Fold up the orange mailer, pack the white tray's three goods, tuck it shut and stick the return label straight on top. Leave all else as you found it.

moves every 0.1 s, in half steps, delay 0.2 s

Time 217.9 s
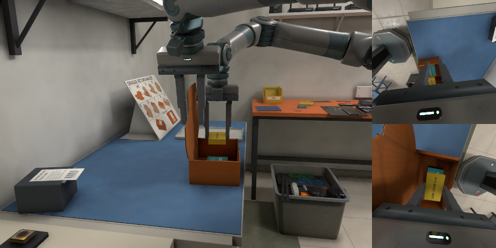C513 R521567480500600500599500486054e572478548 L501538421505595531401500515029e562472345

R501498501499500501497
R501498501499500501497
R501502501500500500497
R501526501500500500497
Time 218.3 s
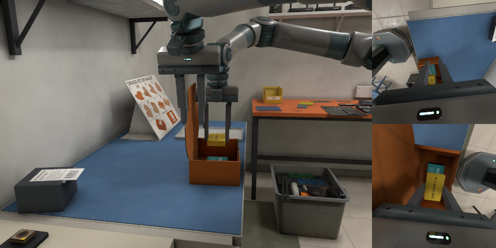C513 R521567478500600500599500484054e571479544 L501538422505595530401500515029e562472345

R501554501500500500497
R503574503500500500497
R503580503500500500497
R501566501500500500497
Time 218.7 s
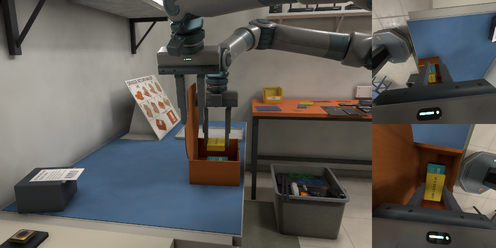C513 R521573478500600500599500484054e570481544 L501538422505595531401500515029e562472345

R503548500500500503497
R501530501500500503497
R504518502499500501497
R503508503500500500497
